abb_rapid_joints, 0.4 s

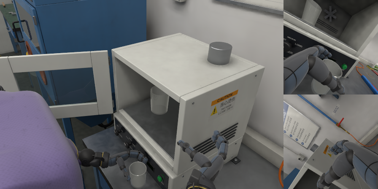R joints 20 41 6 124 -107 40 -98, 501 -253 397, 28 95 11, 96 -28 -4, 83, tips 17 -11 104, 26 92 107, 7 92 107. L joints -2 2 -28 108 13 -23 60, 446 -17 84, 31 -90 -31, -95 -30 -9, 83, tips 17 11 104, 26 -92 107, 7 -92 107. Torso joints 370. Camera 131 -544 834, 46 70 -55, 84 -55 -1
T_ROB_R: MoveAbsJ [20.1,41.0,5.6,124.1,-106.7,40.4,-97.5], vmax, fine, tool0;
T_ROB_R: g_MoveTo 82.6;
T_ROB_R: Set_thumb [16.7,-10.8,104.2];
T_ROB_R: Set_index [26.3,91.7,106.6];
T_ROB_R: Set_middle [7.2,91.8,106.6];
T_ROB_L: MoveAbsJ [-2.1,1.7,-27.6,107.8,13.1,-22.9,59.7], vmax, fine, tool0;
T_ROB_L: g_MoveTo 82.6;
T_ROB_L: Set_thumb [16.8,10.8,104.2];
T_ROB_L: Set_index [26.3,-91.7,106.6];
T_ROB_L: Set_middle [7.2,-91.7,106.6];
Set_torso [369.9];

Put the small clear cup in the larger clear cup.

T_ROB_L: MoveAbsJ [-2.0,1.8,-27.7,107.0,13.3,-22.1,59.6], vmax, fine, tool0;
T_ROB_L: g_MoveTo 59.2;
T_ROB_L: Set_thumb [16.8,-2.9,105.7];
T_ROB_L: Set_index [26.3,-79.6,106.7];
T_ROB_L: Set_middle [7.2,-80.1,106.2];
